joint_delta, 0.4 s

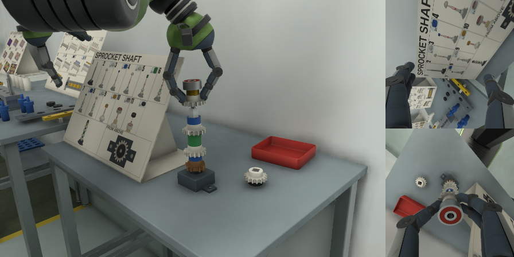R joints -25 -16 119 -40 -96 -102, 366 -164 206, 0 0 -100, -51 86 0, 28, tips 0 -22 145, 12 23 147, -12 23 147. L joints 0 -24 132 0 -104 0, 403 220 263, 69 0 -72, -72 0 -69, 126, tips 0 75 145, 12 -74 147, -12 -74 147. Torso joints 821. Base. Camera -205 -493 350, 82 48 -32, 49 -87 -4

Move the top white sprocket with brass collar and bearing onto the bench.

R533475607498458422486t500528486i500477491m500475490 L500499500500500500500 B500500500
